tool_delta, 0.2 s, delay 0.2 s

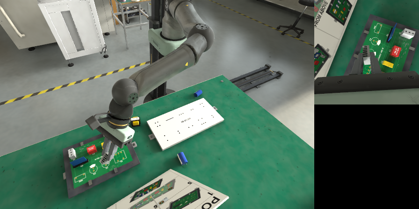R -153 487 199, -32 83 -45, -81 0 59, 15. Camera 578, 1 76 65, 100 -2 0

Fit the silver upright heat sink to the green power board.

R532516521485520518485
